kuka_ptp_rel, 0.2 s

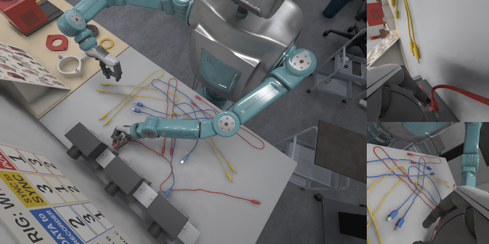R joints 89 73 -66 99 123 -81 -91, 482 -322 180, 29 10 -95, -34 94 -1, 14, tips 15 26 125, 16 67 125, 6 43 74. L joints 79 -8 -84 48 45 -23 -48, 681 -159 36, 83 -6 -56, 13 99 9, 0, tips 19 -36 124, 16 -57 126, 7 -45 63. Torso joints 194. Base. Camera 660 174 809, -31 -20 -93, -62 78 4

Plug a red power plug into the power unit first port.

R: PTP_REL {A1 0.01, A2 0.14, A3 0.03, A4 0.19, A5 0.04, A6 0.04, A7 0.04}
R: GRIP(14.3)
L: PTP_REL {A1 0.19, A2 -0.10, A3 0.01, A4 0.07, A5 -0.03, A6 -0.57, A7 -0.07}
L: SET_index({index_x 0.3, index_y 1.0, index_z -0.5})
